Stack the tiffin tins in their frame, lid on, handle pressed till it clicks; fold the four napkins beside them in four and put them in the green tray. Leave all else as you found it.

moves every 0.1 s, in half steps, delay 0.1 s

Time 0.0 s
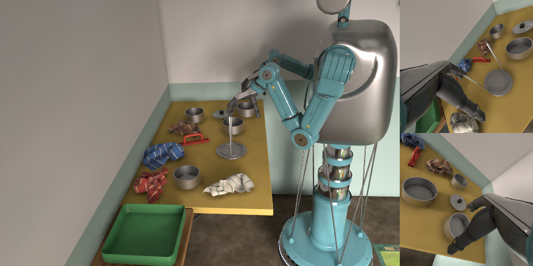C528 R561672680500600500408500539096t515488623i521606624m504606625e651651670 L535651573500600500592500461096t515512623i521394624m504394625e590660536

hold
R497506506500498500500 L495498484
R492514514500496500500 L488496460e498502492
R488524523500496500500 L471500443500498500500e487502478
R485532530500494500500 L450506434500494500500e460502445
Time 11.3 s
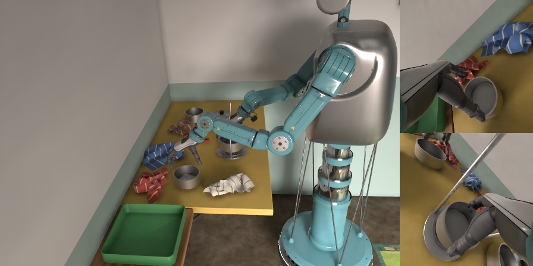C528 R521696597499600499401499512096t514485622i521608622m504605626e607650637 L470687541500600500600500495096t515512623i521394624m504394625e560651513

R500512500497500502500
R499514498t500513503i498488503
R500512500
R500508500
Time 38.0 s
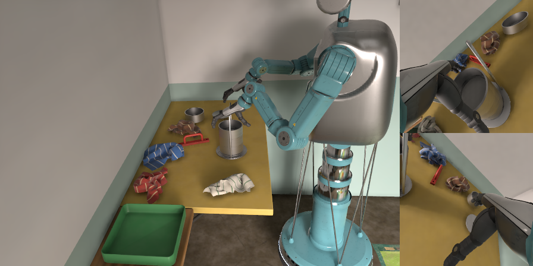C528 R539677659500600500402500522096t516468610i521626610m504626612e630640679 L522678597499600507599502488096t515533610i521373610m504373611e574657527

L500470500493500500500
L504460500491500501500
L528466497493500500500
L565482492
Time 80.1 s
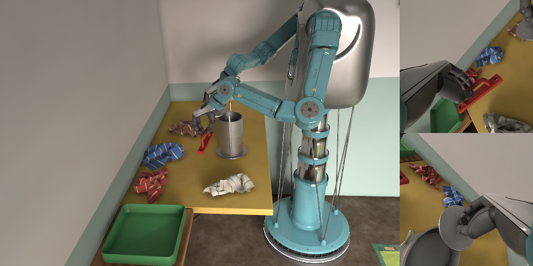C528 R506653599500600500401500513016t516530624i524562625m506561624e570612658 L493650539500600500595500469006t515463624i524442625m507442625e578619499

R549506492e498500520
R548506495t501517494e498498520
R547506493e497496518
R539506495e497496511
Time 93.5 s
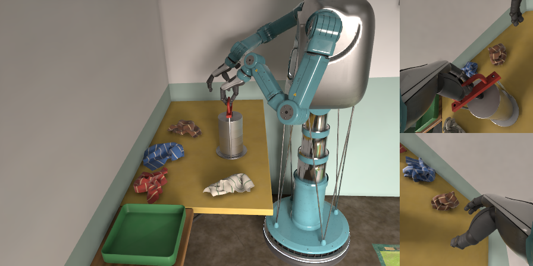C528 R514655660500600500402500522078t515500624i524593625m506593625e584601713 L522649597498600502599502488000t517452621i524446624m506455621e576634534

L500514500
L500514500m499507496
L500512500
L500508500
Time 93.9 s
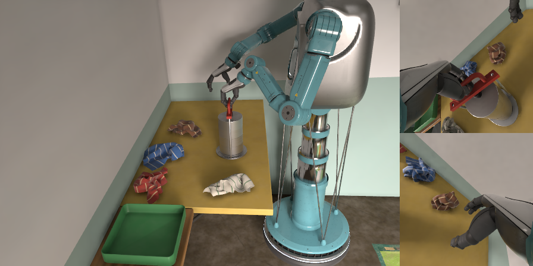C528 R514655660500600500402500522078t515500624i524593625m506593625e584601713 L522652597498600502599502488000t517451621i524446624m506455621e577635533

L500506500i496514494
L498508501t502478488
L498510501
L500512500
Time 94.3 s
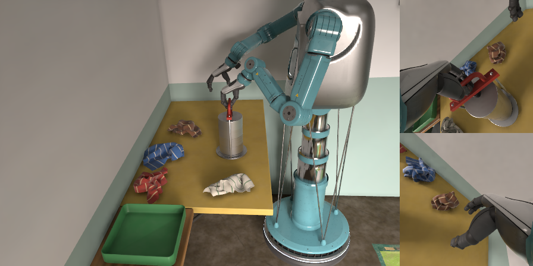C528 R514655660500600500402500522078t515500624i524593625m506593625e584601713 L522653597498600502599503488000t517451621i524447624m506456621e578635533

L500514500m499507496
hold
L500516500
hold
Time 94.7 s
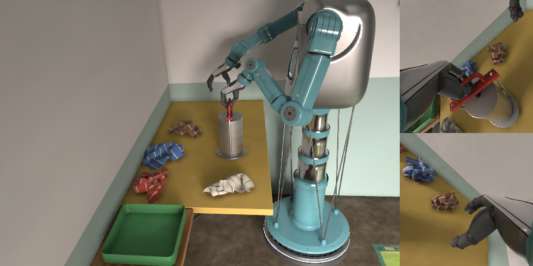C528 R514655660500600500402500522078t515500624i524593625m506593625e584601713 L522653597497600503599504488000t516451621i524448624m505457621e578635532

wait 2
L500518500
L500520500
L502522499
L502524499
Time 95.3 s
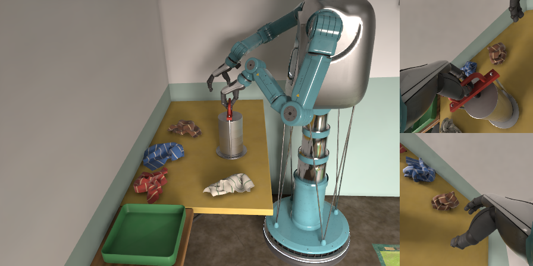C528 R514655660500600500402500522078t515500624i524593625m506593625e584601713 L522653597496600503599504488000t516451621i524448624m505458620e578635532

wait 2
L502522499
L502518499
L500512500
L500506500
L500500500
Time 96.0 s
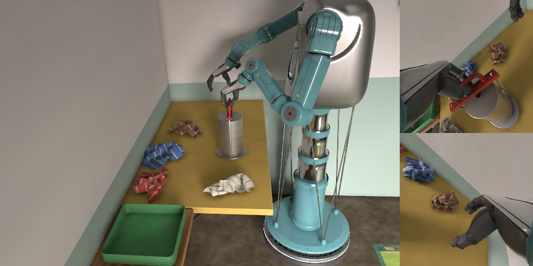C528 R514655660500600500402500522078t515500624i524593625m506593625e584601713 L522653597496600503599504488000t516451621i524448624m505458620e578635532

L500494500
L498488501
L498484501
L498484501
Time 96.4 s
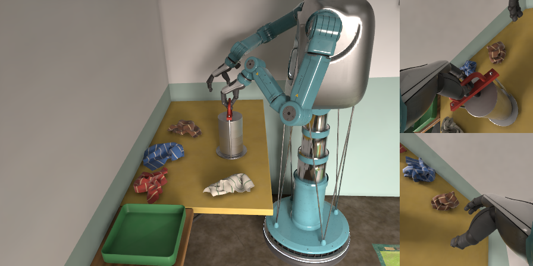C528 R514655660500600500402500522078t515500624i524593625m506593625e584601713 L522652597498600502599502488000t516449620i524447624m505459620e577635533

L496488500
L496486500
L498486501
L502492499
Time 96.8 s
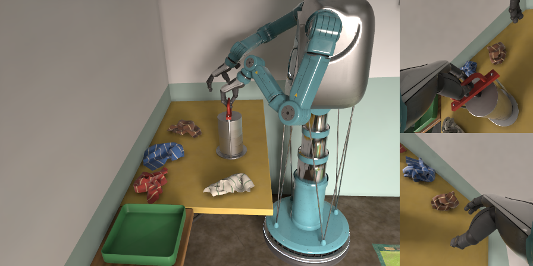C528 R514655660500600500402500522078t515500624i524593625m506593625e584601713 L521650597498600502599503488000t516449620i524447624m505459620e576635534

L502496499t503481489i496514494
hold
hold
L500500500
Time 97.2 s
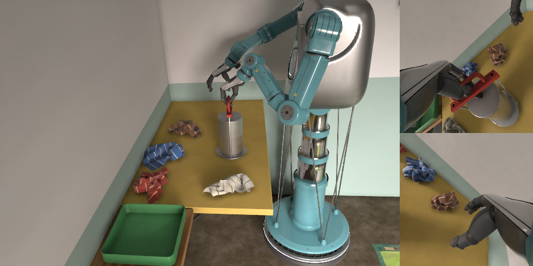C528 R514655660500600500402500522078t515500624i524593625m506593625e584601713 L522648597498600502599502488000t516449620i525447625m505459620e576634534

hold
hold
L500496500
L500492500
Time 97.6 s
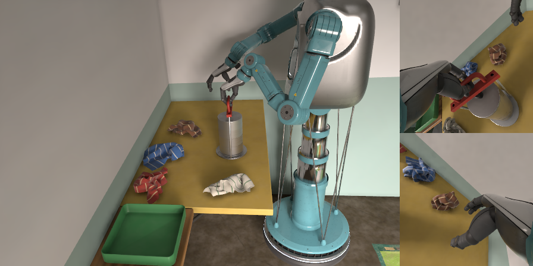C528 R514655660500600500402500522078t515500624i524593625m506593625e584601713 L522648597498600502599502488000t516448620i525447625m505459620e576634534

L500492500
L500492500
hold
hold
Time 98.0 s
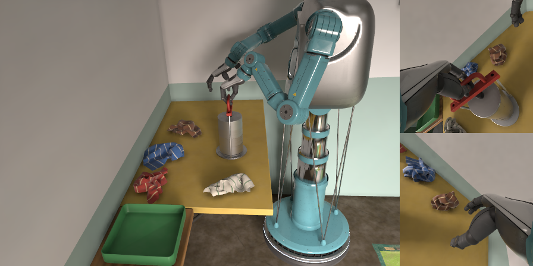C528 R514655660500600500402500522078t515500624i524593625m506593625e584601713 L522647597498600502599502488000t516448620i525447625m505459620e575634535

hold
L503500501501500509500
L505500501503500517500
L504504500504500514500
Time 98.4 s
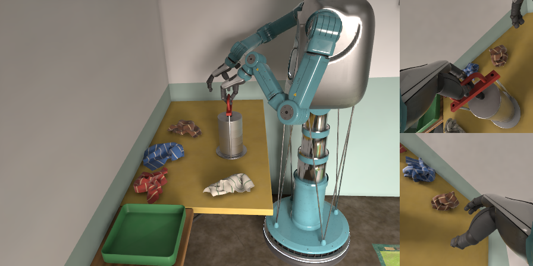C528 R514655660500600500402500522078t515500624i524593625m506593625e584601713 L522647597494600503599507488000t516448620i525447625m505459620e576634534

L504508500503500510500
L503512501
L500512500
L499512498m500505497
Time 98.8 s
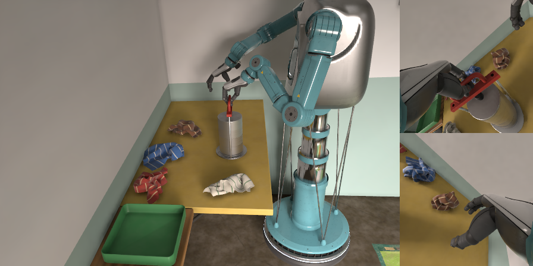C528 R514655660500600500402500522078t515500624i524593625m506593625e584601713 L522648597488599505598513488000t516448620i525448625m505459620e579635531

L500512500
L500512500
L500512500t503482490i495514493
L500510500e499498494
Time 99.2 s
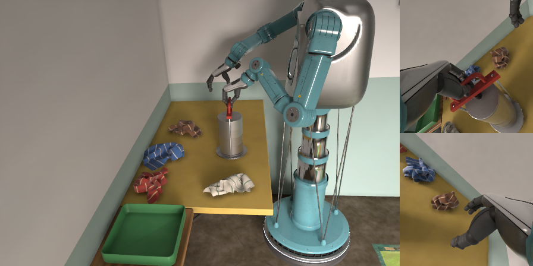C528 R514655660500600500402500522078t515500624i524593625m506593625e584601713 L522651597488599504599513488000t516448620i525447625m505459619e580635530

L500510500
L500510500
L500510500t504481489m500503498
L500510500
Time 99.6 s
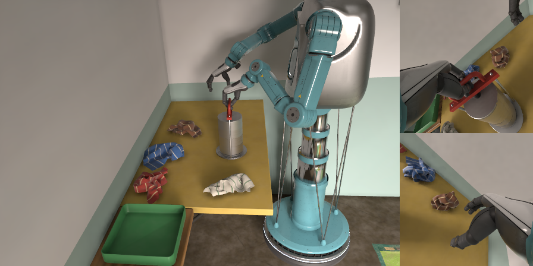C528 R514655660500600500402500522078t515500624i524593625m506593625e584601713 L522653597487599505598513488000t515448620i523447624m505460619e581635529

L500512500t504481489i497514494
L500512500
L500516500
L501518502
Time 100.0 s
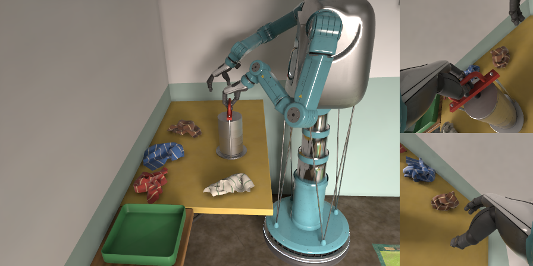C528 R514655660500600500402500522078t515500624i524593625m506593625e584601713 L522653597487599505598514489000t515448620i524448624m505460619e581635529

L503522501
L503524501
L503526501
L503530501
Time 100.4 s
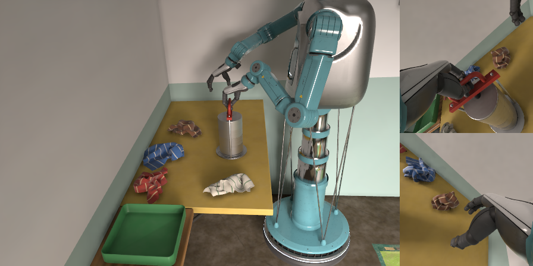C528 R514655660500600500402500522078t515500624i524593625m506593625e584601713 L522653597486599506598515489000t515448620i523449624m505460619e581635529

L503532501
L503534501i497511495
hold
L504534500
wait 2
L504532500t503487494i498508497m500500501
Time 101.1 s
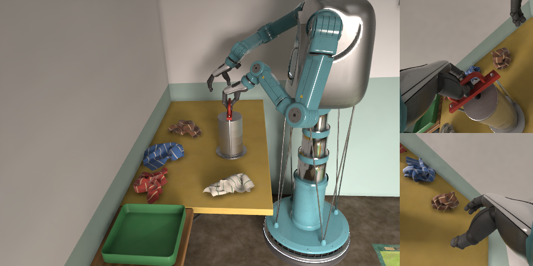C528 R514655660500600500402500522078t515500624i524593625m506593625e584601713 L521653597485599506598516489000t515448620i523450623m505460619e582635529

L504528500t503492496i498505498m500498502
L503524501t502495498i499504499m501496503
L503520501t502498499i499503499m501495503
L503516501t501499500i499502500m501495504
L501512502t501500500m501494504
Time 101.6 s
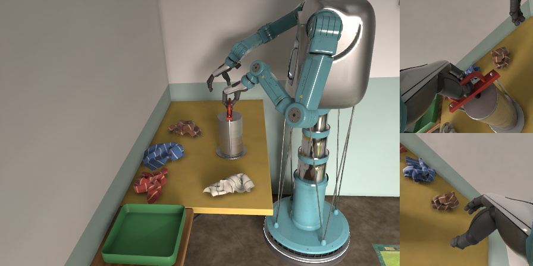C528 R514655660500600500402500522078t515500624i524593625m506593625e584601713 L522653597486599505598515489000t516449620i524448624m505460619e581635529

L499508503t501501501i499502500
L498504501
L498502501t500501501
L498500501m501494504
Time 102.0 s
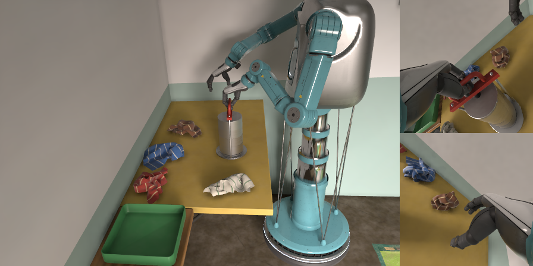C528 R514655660500600500402500522078t515500624i524593625m506593625e584601713 L522653597487599505598513488000t516450621i524447625m505459619e581635529

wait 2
L500500500
L498498501
L498496501
L500496500
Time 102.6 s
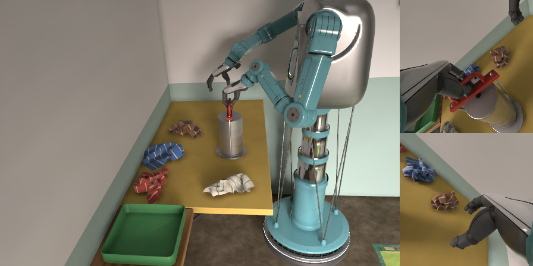C528 R514655660500600500402500522078t515500624i524593625m506593625e584601713 L522653597488599504598513488000t516449621i524446626m505459620e581635530

hold
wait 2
L500498500
L500496500
hold
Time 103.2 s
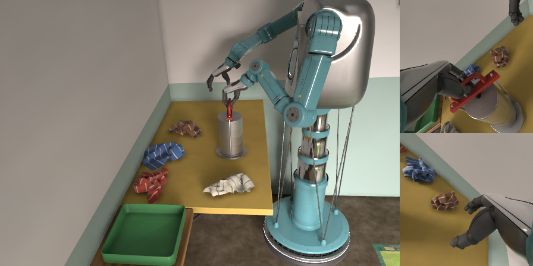C528 R514655660500600500402500522078t515500624i524593625m506593625e584601713 L522652597488599504599513488000t516450621i524446626m505459620e581635530

hold
Li499503499m501496503
L498500501i500501500m500499501
Li500499500m500499500
L500500500t500502500i500499500m500498500
Lt500503500i499498499m500497500
Li499498500m500496501
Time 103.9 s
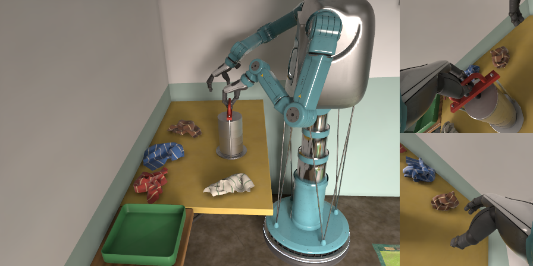C528 R514655660500600500402500522078t515500624i524593625m506593625e584601713 L522652597488599505598513488000t516450621i525444626m505459619e581635530

Lt499510502i500495500m501490503
Lt499522504i501491500m501481505
Lt498531504i501489500m501477505
Lt498528503i499483500m501476504
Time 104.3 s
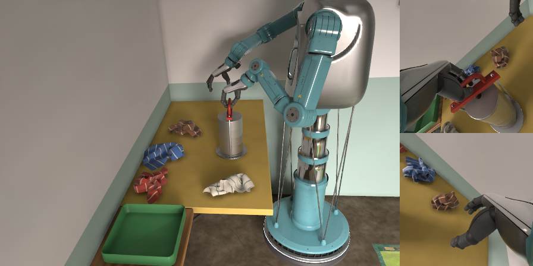C528 R514655660500600500402500522078t515500624i524593625m506593625e584601713 L522652597488599505598513488004t517461623i525437626m506446622e581635530

Lt499522501i499481500m500477502
Lt500518500i499480499m500478501
Li499488500m500483501
Li500494500
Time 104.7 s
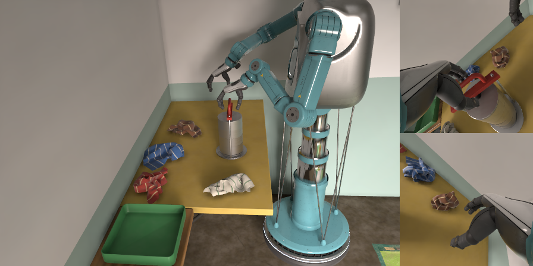C528 R514655660500600500402500522078t515500624i524593625m506593625e584601713 L522652597488599504598513488058t515489625i524415625m506418625e581635530

Lm500496500
hold
hold
L500486500
L500472500
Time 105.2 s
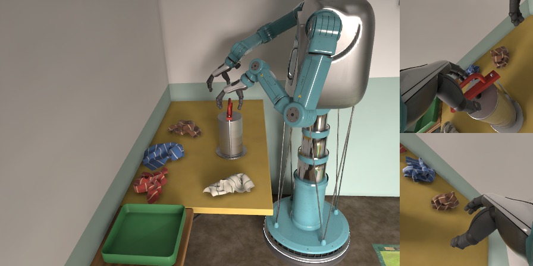C528 R514655660500600500402500522078t515500624i524593625m506593625e584601713 L522652597488599504599513488067t515494624i524412626m506412625e581635530

L500458500
L500450500e471494515
L500446500
L497448495
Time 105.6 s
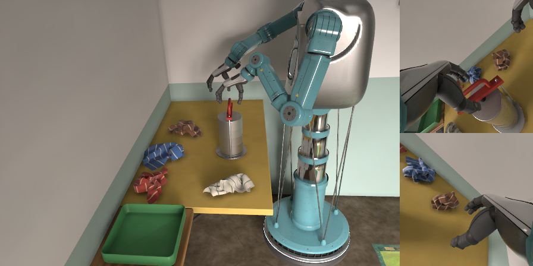C528 R514655660500600500402500522078t515500624i524593625m506593625e584601713 L522644597488599505598513488067t515494624i524412626m506412625e577635532

L489466465
L480484431
L475494410
L473498407
